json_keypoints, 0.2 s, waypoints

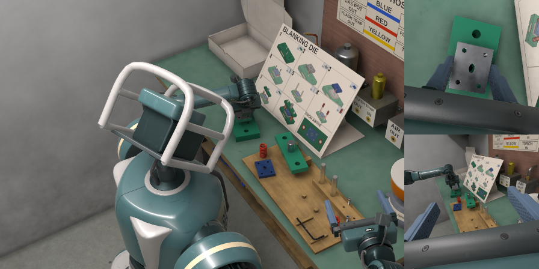R 415 -166 336, 32 95 -7, 94 -31 10, 110. L 464 540 62, 12 48 -87, 97 -24 0, 56. Base. Camera -130 -765 1275, 23 70 -67, 92 -39 -9
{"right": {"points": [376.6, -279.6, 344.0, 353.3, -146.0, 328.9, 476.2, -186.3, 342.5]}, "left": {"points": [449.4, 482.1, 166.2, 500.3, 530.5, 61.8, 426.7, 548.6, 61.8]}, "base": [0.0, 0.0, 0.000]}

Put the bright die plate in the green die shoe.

{"right": {"points": [376.1, -279.8, 343.9, 352.9, -146.2, 328.9, 475.7, -186.5, 342.5]}, "left": {"points": [449.4, 481.8, 157.1, 495.5, 531.7, 52.8, 431.6, 547.3, 52.8]}, "base": [0.1, -0.1, 0.000]}
